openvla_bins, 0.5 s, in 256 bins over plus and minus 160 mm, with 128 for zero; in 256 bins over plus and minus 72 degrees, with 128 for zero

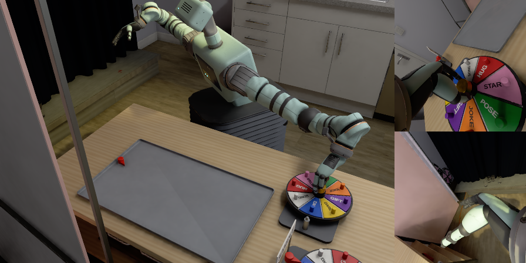R -355 -424 1724, -26 86 -45, -83 4 55, 81, tips 13 -10 103, 18 89 104, 3 90 105. L 376 167 1121, 2 80 60, 71 -44 56, 21, tips 14 -16 104, 13 -63 105, 6 -37 56. Base. Camera 881, -2 -81 -59

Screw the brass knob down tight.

128 128 128 128 128 128 255 128 128 128 128 128 128 128 128 128 127 128 128 126 43 65 72 127 129 128 128 127 128 128 128 132 128 128 128
